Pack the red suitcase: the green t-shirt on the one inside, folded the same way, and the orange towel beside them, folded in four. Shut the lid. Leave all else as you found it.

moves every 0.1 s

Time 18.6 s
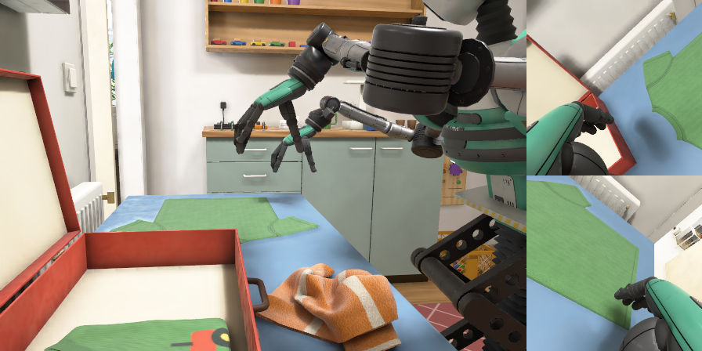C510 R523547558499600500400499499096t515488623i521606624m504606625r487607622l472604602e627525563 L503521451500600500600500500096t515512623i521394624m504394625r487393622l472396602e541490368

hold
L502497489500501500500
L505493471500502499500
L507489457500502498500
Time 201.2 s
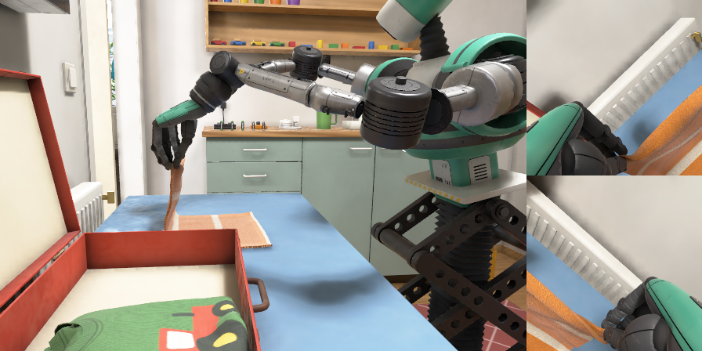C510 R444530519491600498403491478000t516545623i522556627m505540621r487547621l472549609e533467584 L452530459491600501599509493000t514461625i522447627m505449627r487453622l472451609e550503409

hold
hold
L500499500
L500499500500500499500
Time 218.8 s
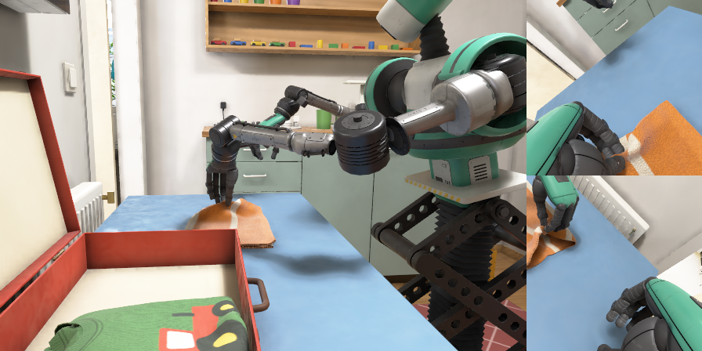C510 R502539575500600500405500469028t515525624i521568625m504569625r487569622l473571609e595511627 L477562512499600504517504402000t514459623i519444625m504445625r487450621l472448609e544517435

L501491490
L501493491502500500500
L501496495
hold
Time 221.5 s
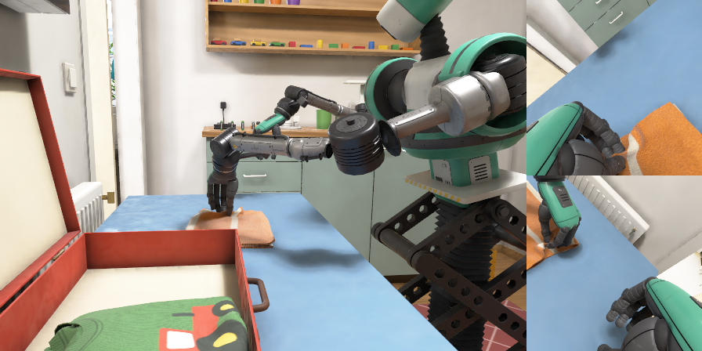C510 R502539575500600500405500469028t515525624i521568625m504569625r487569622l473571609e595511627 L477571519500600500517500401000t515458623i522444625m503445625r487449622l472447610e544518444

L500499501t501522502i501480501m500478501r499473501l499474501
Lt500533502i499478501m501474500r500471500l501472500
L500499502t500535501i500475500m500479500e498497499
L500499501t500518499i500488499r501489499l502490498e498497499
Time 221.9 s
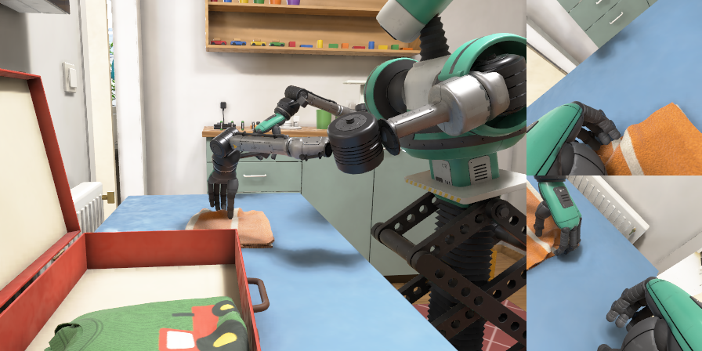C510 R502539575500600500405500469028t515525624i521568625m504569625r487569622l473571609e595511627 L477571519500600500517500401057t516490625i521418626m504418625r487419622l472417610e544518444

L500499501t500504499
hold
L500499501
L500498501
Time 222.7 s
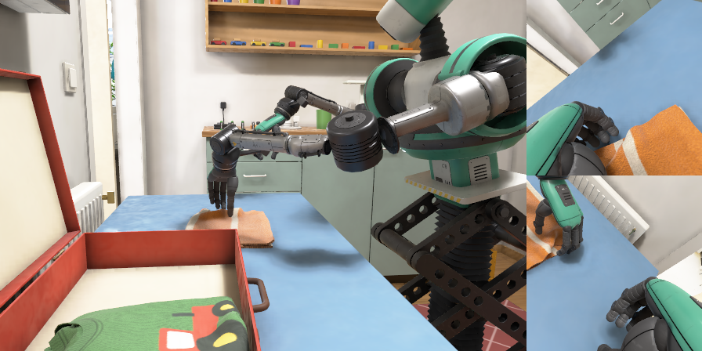C510 R502539575500600500405500469028t515525624i521568625m504569625r487569622l473571609e595511627 L477569520500600500517500401058t515490624i521416625m504416625r488416622l472414609e543517444

L500495498
L501495499
L501495499
L501495499
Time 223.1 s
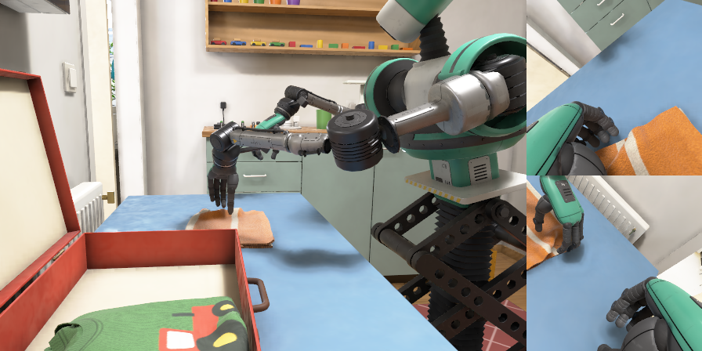C510 R502539575500600500405500469028t515525624i521568625m504569625r487569622l473571609e595511627 L477568519500600500517500401058t515490624i521416625m504416625r488416622l472414609e543516443

L500495499
L500495499
hold
hold
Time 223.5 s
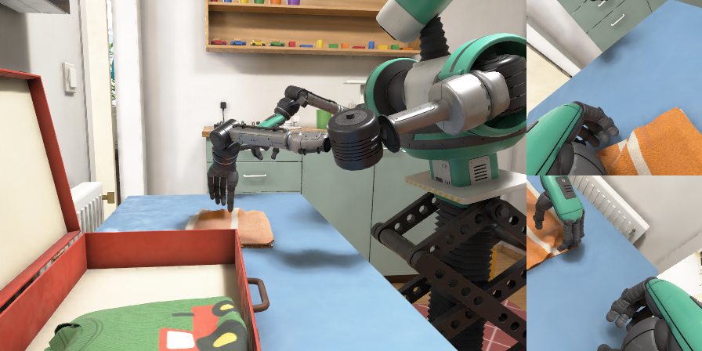C510 R502539575500600500405500469028t515525624i521568625m504569625r487569622l473571609e595511627 L477566519500600500517500401058t515490624i521416625m504416625r488416622l472414609e543516442

hold
L499501498
L498503496499500500500
L497505494498500500500
L497507495498500500500
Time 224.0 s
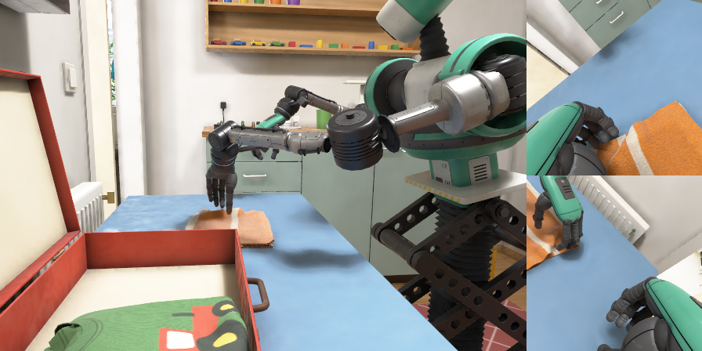C510 R502539575500600500405500469028t515525624i521568625m504569625r487569622l473571609e595511627 L476568517500600498517498401058t515490624i521416625m504416625r488416622l472414609e543516443

L497508496498500500500
L498509497
L499509498
L500510498
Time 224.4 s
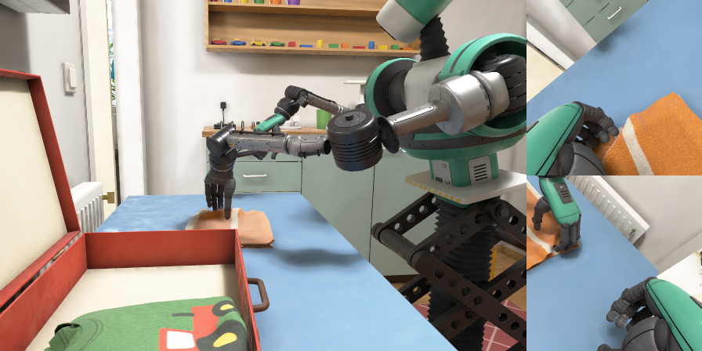C510 R502539575500600500405500469028t515525624i521568625m504569625r487569622l473571609e595511627 L475571516501600497517497402058t515490624i521416625m504416625r488416622l472414609e543517444

L500509499
L500507500
L500505500
hold
Li500500501
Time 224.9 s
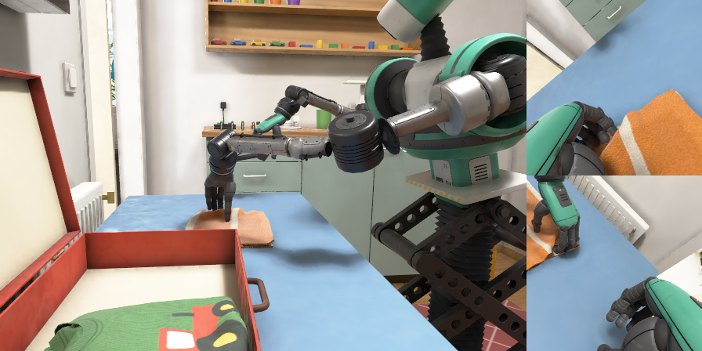C510 R502539575500600500405499469028t515525624i521568625m504569625r487569622l473571609e595511627 L475573516500600497517497401058t515490624i521417625m504417625r488416622l472414609e543517444

hold
hold
L501504498t500494500i500505500m500505500r500505500l500505500
L501505496
L501505495r500505500l500505500
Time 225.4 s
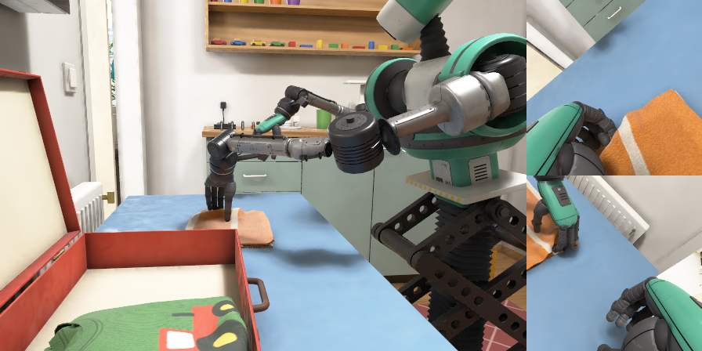C510 R502539575500600500405500469028t515525624i521568625m504569625r487569622l473571609e595511627 L475573516500600498517498401053t515488624i521420626m504421625r488420622l473419609e543518444

L501504495t500495500i500505499m500504500r500505500l500505500
L501504495i500505500m500504501r500505500l500505500
L500505495t500496500i500505500m500504500r500505500l500505500
L500504495t500496500i500504500m500505500r500505500l500505500
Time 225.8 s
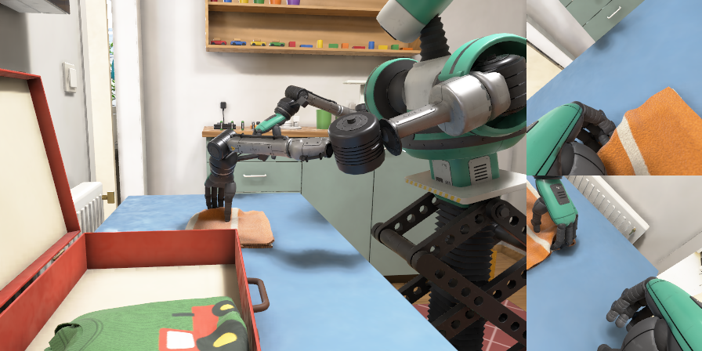C510 R502539575500600500405500469028t515525624i521568625m504569625r487569622l473571609e595511627 L475573514500600497517497401045t515484624i521424625m504424625r488424622l473424609e544518443

L501504494t500496500i500505500m500505500r500505500l500505500
L501505494t500496500i500505500m500504500r500505500l500505500
L501504494t500497500i500505500m500504500r500505500l500505500
L500504494t500497500i500505500m500504500r500505500l500505500
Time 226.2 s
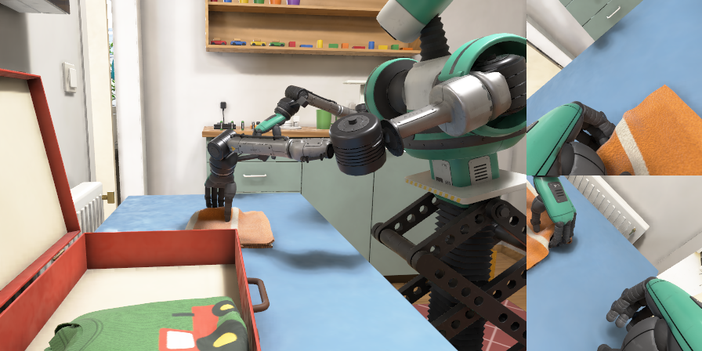C510 R502539575500600500405499469028t515525624i521568625m504569625r487569622l473571609e595511627 L476573513500600497517497401033t515477624i521429625m504430625r488431622l472432609e544518441

L500505495t500497500i500505500m500504500r500505500l500505500
L501504495t499498501i500505500m500504501r500505500l500505500
L501504494t499498501i500505500m500504501r500505500l500505500
L501505494t499497501i500506500m500505500r500505500l500505500
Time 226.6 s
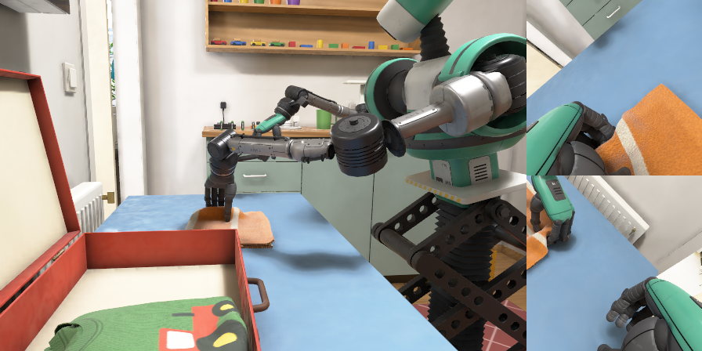C510 R502539575500600500405499469028t515525624i521568625m504569625r487569622l473571609e595511627 L476573511500600497517497401023t516473624i521434626m504435626r488437622l472438609e544518440

L500505494t500497501i500506500m500506500r500505500l500505500
L500505494t499496500i500507499m500506499r500505500l500505500
L500505494t500495500i500508499m500506500r500505500l500505500
Lt499495500m500506500r500505500l500506500
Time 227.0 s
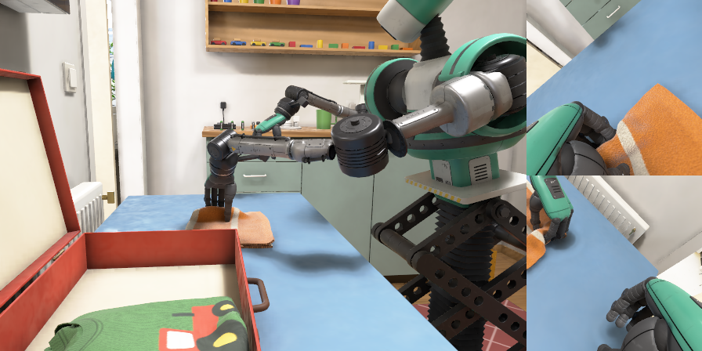C510 R502539575500600500405499469028t515525624i521568625m504569625r487569622l473571609e595511627 L476573510500600497517497401014t516468624i521439626m504441626r488443622l472444609e544519439

Li500507500m500506500r500505500l500506500
Lt499500500i500507499m500507499r500505500l500506500
Li500509499m500503499r500506500
Lt501482495i499511496m501507497l501500500
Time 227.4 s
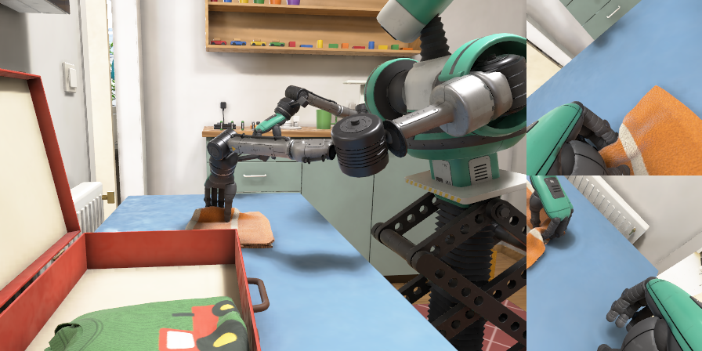C510 R502539575500600500405499469028t515525624i521568625m504569625r487569622l473571609e595511627 L476572510500600497517497401012t515470625i522443627m504444626r487449622l472451610e544519439

Lt503467487i498517492m501510495
Lt505456478i498523488m501513493
hold
hold
Lr500502499
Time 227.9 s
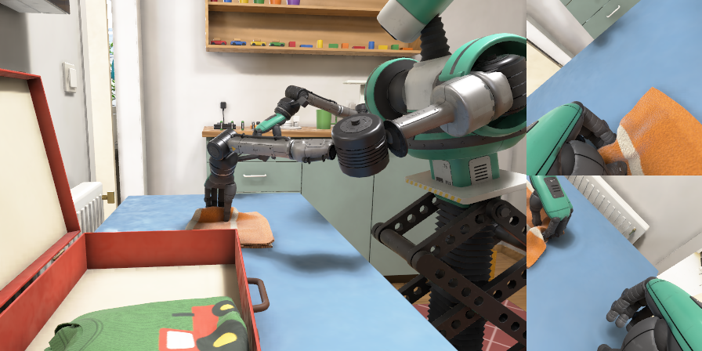C510 R502539575500600500405499469028t515525624i521568625m504569625r487569622l473571609e595511627 L476572510500600497517497402005t514465624i520445625m503446625r487451622l473450610e544519438

Li500522490m501512494l500501500
Lt507460479
hold
L500504499i499523489
L500500498
L500496498501500500500
L500491497502500500500t506460479
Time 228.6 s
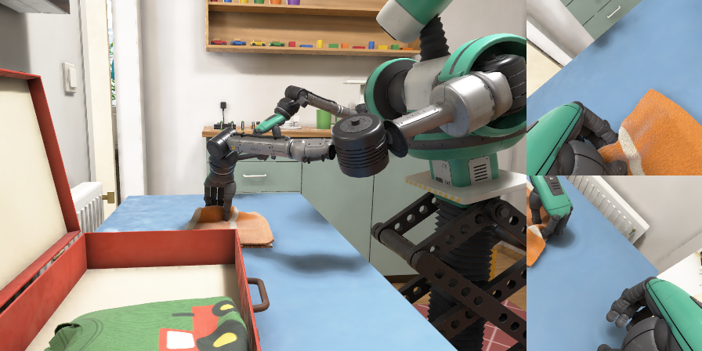C510 R502539575500600500405500469028t515525624i521568625m504569625r487569622l473571609e595511627 L476571509500600498517498401004t514465624i522446625m503446625r487450622l473450610e544518438

L501488496503500500500m502513494e501496490
L501486494504500501500r500502500
L501486493505500501500t506460479
L500488491504500500500
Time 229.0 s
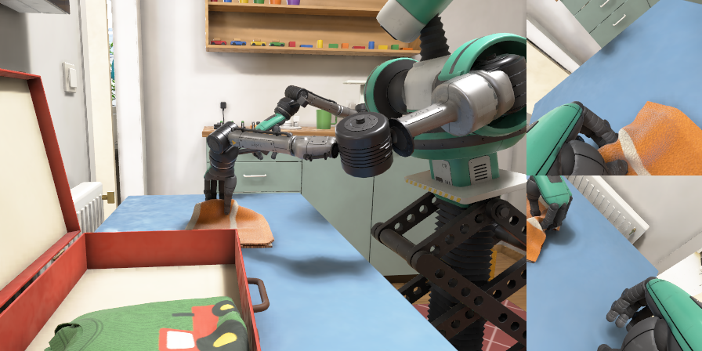C510 R502539575500600500405500469028t515525624i521568625m504569625r487569622l473571609e595511627 L476566507499600503517503402004t515464624i522445625m506445626r487450623l473450610e545518433

L500489491504500500500
L501491491503500500500
L501494494502500500500r501503499l500501500
L501497497
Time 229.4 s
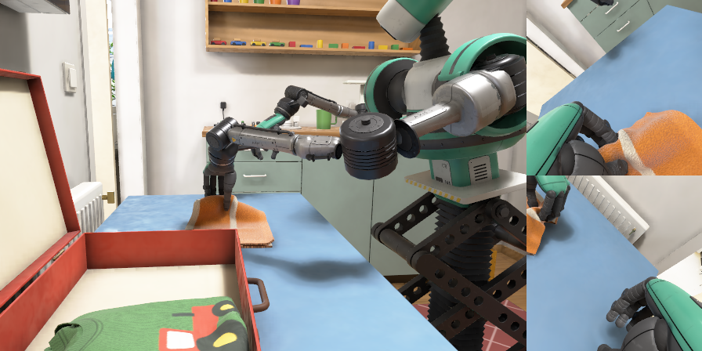C510 R502539575500600500405500469028t515525624i521568625m504569625r487569622l473571609e595511627 L476563504499600507517507402004t515464624i522445625m506445626r487451623l473451610e546518429

hold
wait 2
R500499497 L500497497502500501500
R500499494500499500500 L500495493503500501500
R501500491 L500494489505500501500
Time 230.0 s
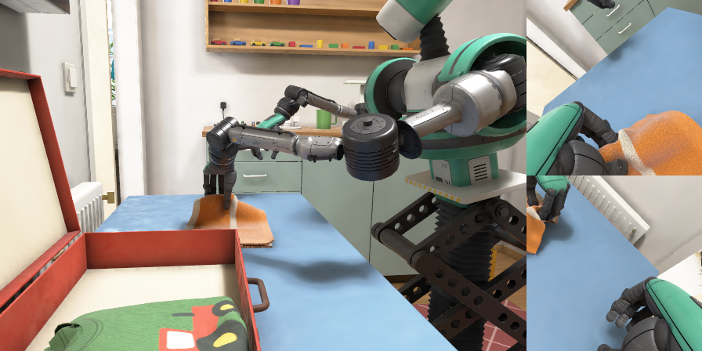C510 R502539574500600500405500469028t515525624i521568625m504569625r487569622l473571609e594510627 L476562503498600509517509402004t515464624i522445625m506445626r487451623l473451610e547518427

R501500490500498500500 L501494488505500501500
R501500489 L501494488506500501500
R500499488500498500500 L501494488506500501500
R501500487500498500500 L500495486507500501500
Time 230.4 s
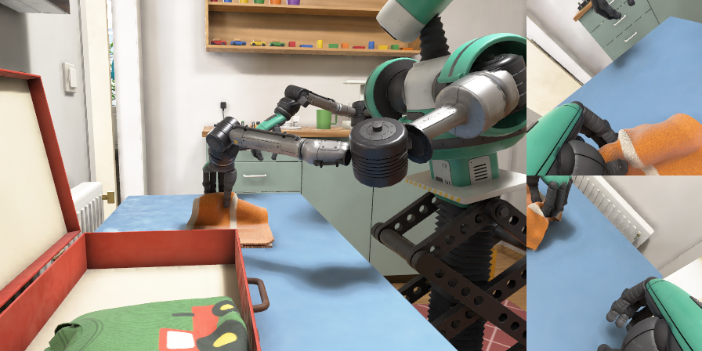C510 R502539569500600500406500467028t515525624i521568625m504569625r487569622l473571609e592508628 L476560499497599516517517403004t515464624i522445626m506445626r487451623l473451610e549520422

R501499486500497500500 L501496485507500501500
R501500486 L501499485507500501500
R501499485500498500500 L501500486508501501500
R501500485500497500500 L501502487508501501500
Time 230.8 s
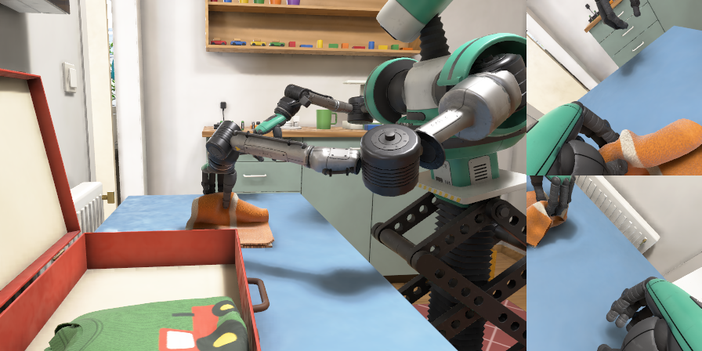C510 R503539564500600500407500464028t515525624i521568625m504569625r487569622l473571609e588503629 L477559493495596526516526405004t515464624i522445626m506445626r487451623l473451610e553523418

R501500484500497500500 L501502487508500501500
R501500484500497500500 L501503487508500501500
R501499484 L500504486508500501500
R501499484500498500500 L500505486508500501500e508507493
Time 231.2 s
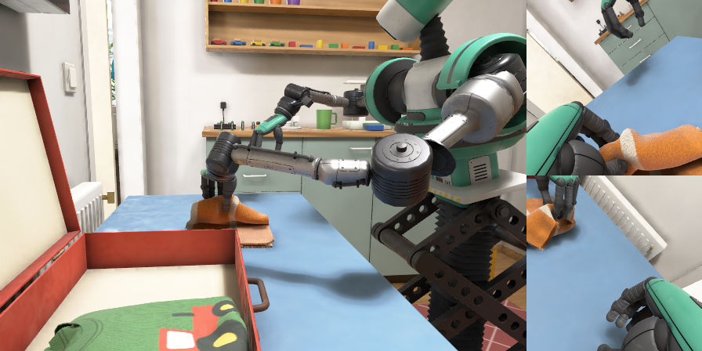C510 R503539557500600500408500460028t515525624i521568625m504569625r487569622l473571609e584497629 L477560489494593537516537408004t515463624i522445626m506445627r487450623l473451610e556527415

R501499485500497500500 L501506485508500502500e509506493
R501500485 L501505485508500502500e509507494
R501500486499498500500 L501505486508500501500
R502501487499498500500 L501507487507500501500
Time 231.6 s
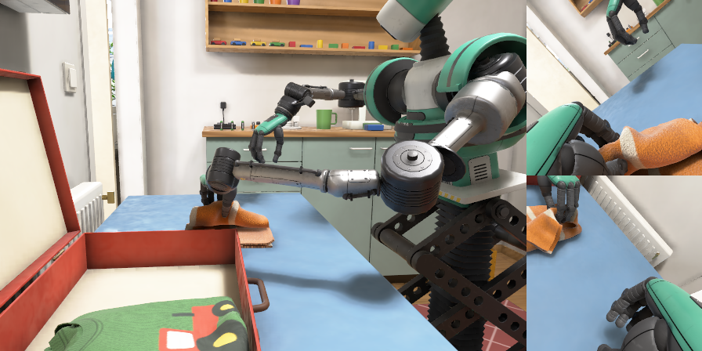C510 R503539551500600500410500457028t515525624i521568625m504569625r487569622l473571609e579489628 L477562483492588546515547413004t515463624i522445626m506445627r487450623l473451610e560530413

R501500488500497500500 L500508487506500501500
R501499489500498500500 L501507488506500501500i497524489
R500499490500498500500 L501507488505500501500
R500499491 L501506490505500501500t505461479m499515492
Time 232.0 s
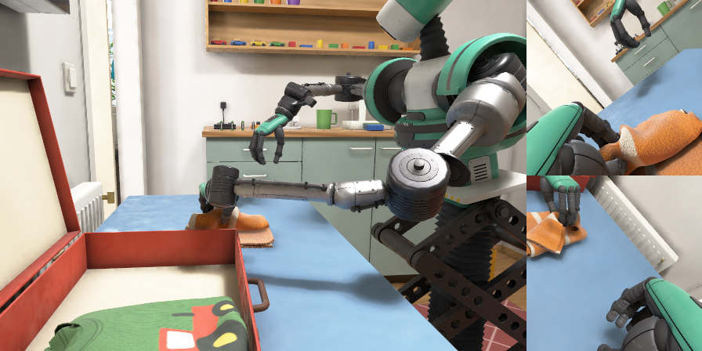C510 R504539547500600500411500454028t515525624i521568625m504569625r487569622l473571609e575484627 L477564478490584553514554417004t516463624i522444626m506444627r487450623l473451610e562532413

R500500492 L500506492504500500500
L500504495
hold
hold
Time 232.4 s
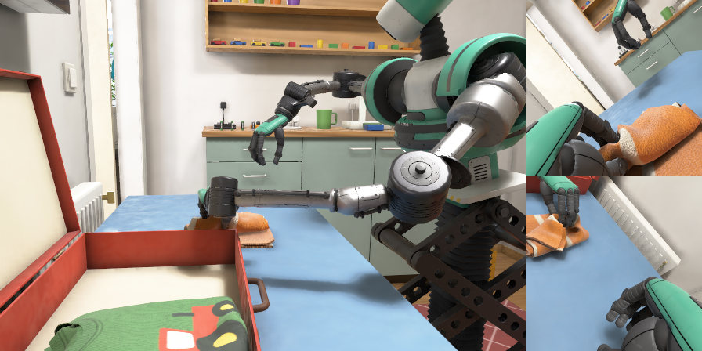C510 R503539545500600500411500454028t515525624i521568625m504569625r487569622l473571609e574481626 L477566476490582557514557419004t516463624i523444626m508445627r487450623l473451610e563533413

hold
R500499500500499500500
hold
L500499500499500500500
L500499500496500500500
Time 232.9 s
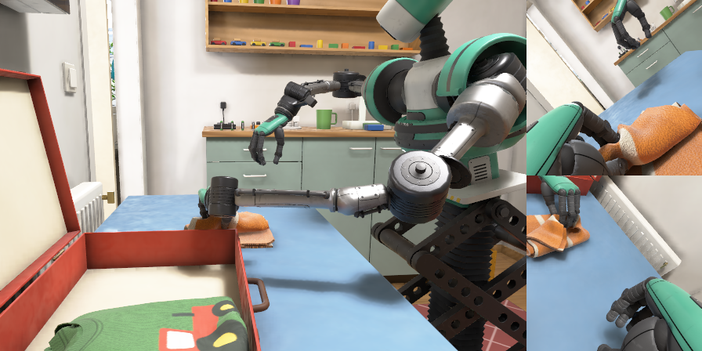C510 R503539545500600500412500453028t515525624i521568625m504569625r487569622l473571609e574481626 L477566476491582556514557419004t516463624i523444626m508445627r487450623l473451610e563533413

L500498501492500499500
L500498501489500498500
L500498501487500498500
L500499501486500498500
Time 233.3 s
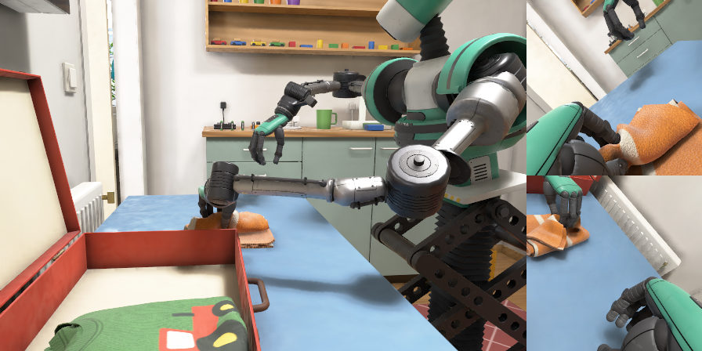C510 R503539545500600500412500453028t515525624i521568625m504569625r487569622l473571609e574481626 L477566476492589544515545412004t516463624i522445626m508445627r487450623l473451610e561530412

L500498502485500498500
L500498502485500497500
L500498502485500497500
L501499502485500497500e489484500
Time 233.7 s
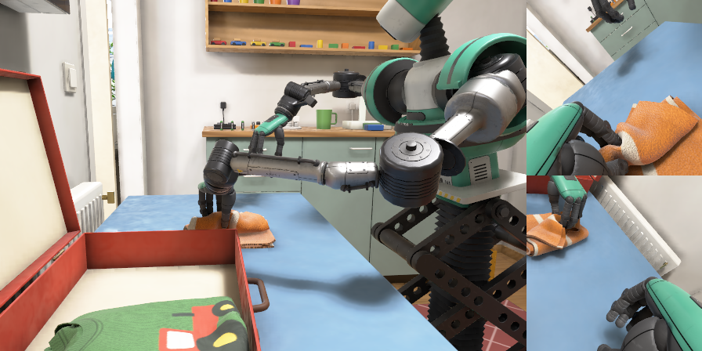C510 R503539545500600500412500453028t515525624i521568625m504569625r487569622l473571609e574481626 L477566476496597525516526405004t516464624i522446626m508445626r487451623l473451610e558525412

L500499502485500498500
L500499502486500498500
L500498502488500498500
L501499502490500498500
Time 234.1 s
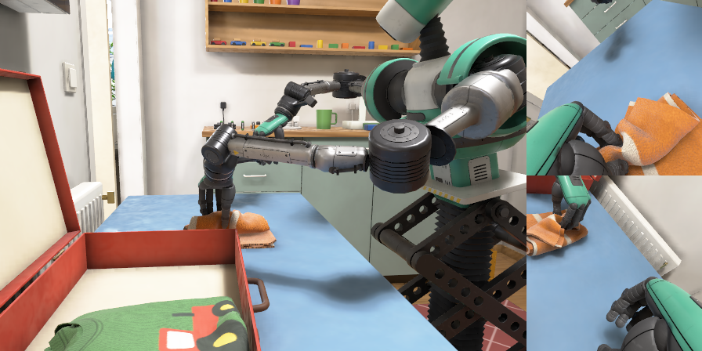C510 R503539545500600500412500453028t515525624i521568625m504569625r487569622l473571609e574481626 L477566476499600506517506402003t516464624i522446626m508446626r487451623l473451610e554520413

L500499501493500499500
hold
Lt505459478
hold
L501500500
Lt505460479
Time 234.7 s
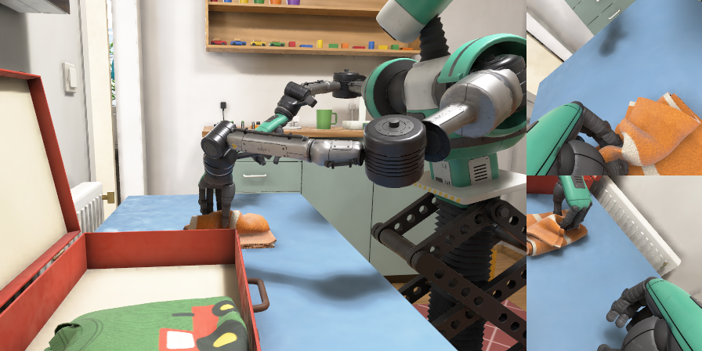C510 R503539545500600500412500453028t515525624i521568625m504569625r487569622l473571609e574481626 L478566476500600500517500401003t516464624i522446626m508446626r487451623l473451610e552518414

L501500500499500500500t503472488i498512494m497507496r500495500l498494501
L501500501498500500500t500498498i499493499m498492499r500486501l497485501
L501500501497500500500t499516500i499485499m498481500r499478501l499472500
L501500502497500499500t500519500i499481499m499484499r500477500l501479499
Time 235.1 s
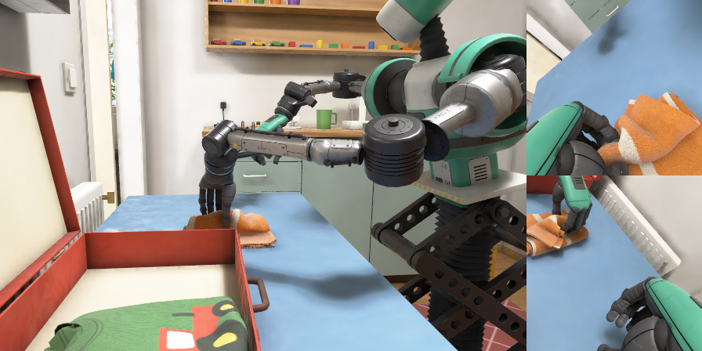C510 R503539545500600500412500453028t515525624i521568625m504569625r487569622l473571609e574481626 L478566476500600498517498401022t515471624i521436625m505433626r487434624l470430611e552518414

L501500502497500499500t500519500i499482500m499485500r501487498
L501500502t500507500i500492501m499494500r501494498l501496499
L501500501498500500500t500501500
L501500501497500500500m500501500
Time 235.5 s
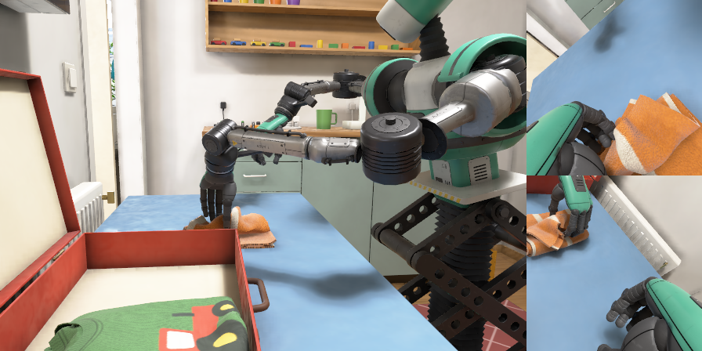C510 R503539545500600500412500453028t515525624i521568625m504569625r487569622l473571609e574481626 L478566477501600494517494402044t515483624i521424626m504424625r488424622l472423609e551517415

L502500501497500500500i500501500
L502501501497500499500t500499500
L501501501
L501500501498500500500
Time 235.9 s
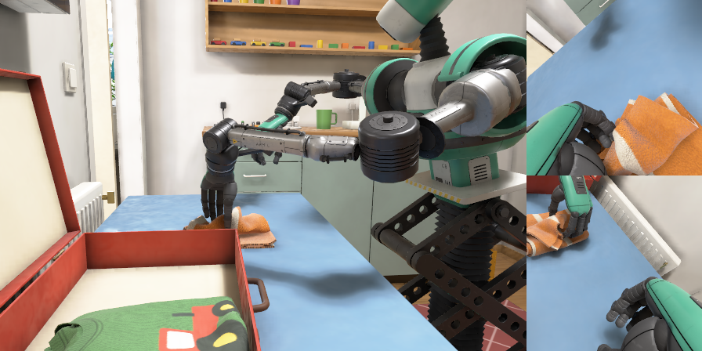C510 R503539545500600500412500453028t515525624i521568625m504569625r487569622l473571609e574481626 L479567477502600491517491402042t515482624i521425626m504425625r488424622l472423609e551517416

L503500496498500500500
L505501491497500500500
L505502487497500499500
L505502487
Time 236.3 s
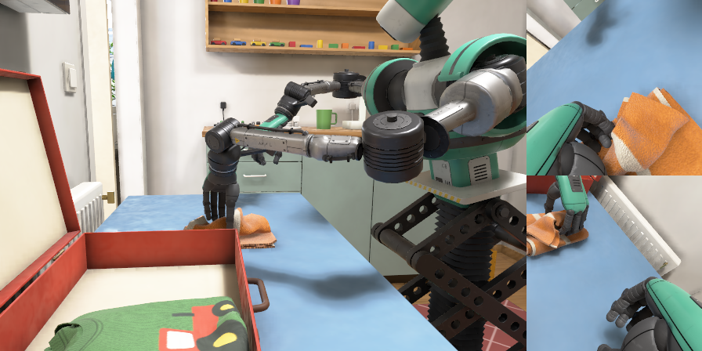C510 R503539545500600500412500453028t515525624i521568625m504569625r487569622l473571609e574481626 L480567474502599487517487402042t515482624i521425626m504425625r488424622l472423609e552517414

L504501487
L504500487499500500500
L504499487
L504500487
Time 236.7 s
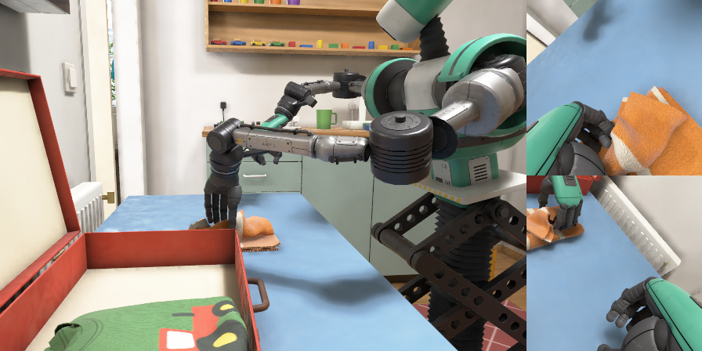C510 R503539545500600500412500453028t515525624i521568625m504569625r487569622l473571609e574481626 L482567468502599486517486402042t515482624i521425626m504425625r488424622l472423609e554517410

L503500487
L503500487
L503500487
L504500487
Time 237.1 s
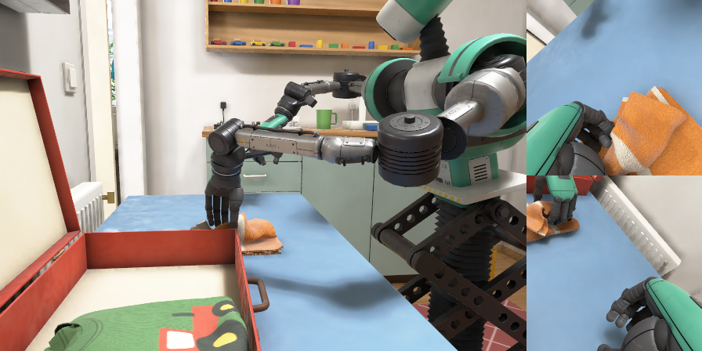C510 R503539545500600500412500453028t515525624i521568625m504569625r487569622l473571609e574481626 L483567463502599486517486402042t515482624i521425626m504425625r488424622l472423609e556517407

L504499487i500500499e505496491
L504499487
L503499487m500500499
L504499488
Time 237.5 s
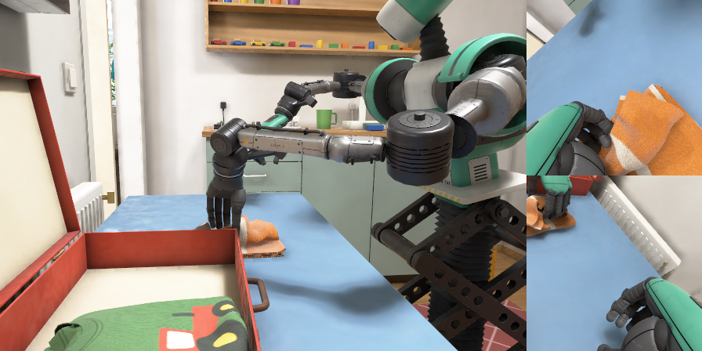C510 R503539545500600500412500453028t515525624i521568625m504569625r487569622l473571609e574481626 L484567459502599486517486402042t515482624i521424625m504425625r488424622l472423609e558516404

L504493491501499500500i500500501
L504487495501497500500
L504483498501497500500m500500501
L504481499501497500500
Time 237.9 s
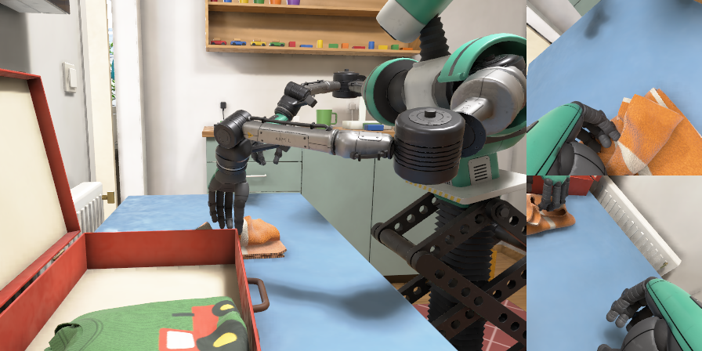C510 R503539545500600500412500453028t515525624i521568625m504569625r487569622l473571609e574481626 L486562456502599488520487403042t515482624i521424626m504425625r488424622l472423609e560515401

L505482499502497500500
L505481500502496501500
L505479503503495501500
L505476507504493501500
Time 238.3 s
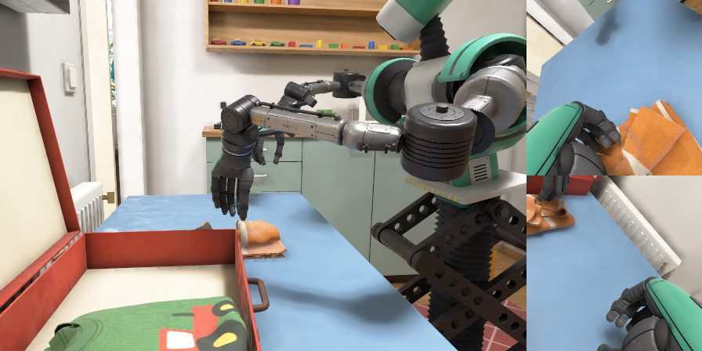C510 R503539545500600500412500453028t515525624i521568625m504569625r487569622l473571609e574481626 L488554457502600491526491404042t515482624i521424626m504425625r488424622l472423609e562513398

L506475509505493501500
L507475509505493502500
L506475509505492502500e506492491
L506477508505493501500
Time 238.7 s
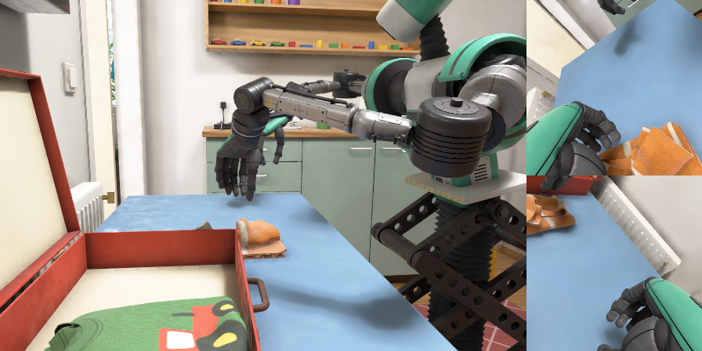C510 R503539545500600500412500453028t515525624i521568625m504569625r487569622l473571609e574481626 L490544461500600498536498407042t515482624i521424626m504425625r488424622l472423609e565511394

L504484506503495501500
L502494503501498500500
hold
hold
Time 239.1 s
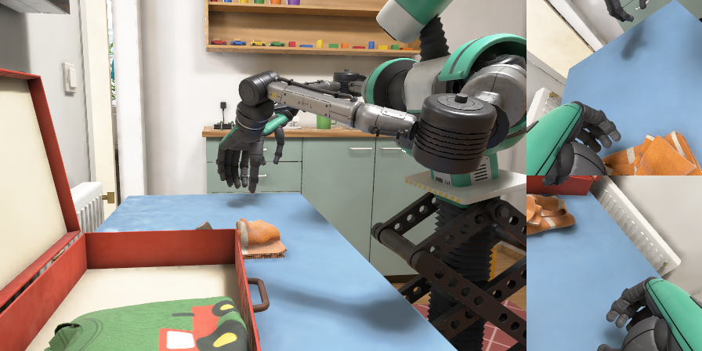C510 R503539545500600500412500453028t515525624i521568625m504569625r487569622l473571609e574481626 L491542462500600500539500408042t515482624i521424626m504425625r488424622l472423609e566510393

hold
R499501493499498501500
R498503485498495502500
R496506479498492502500
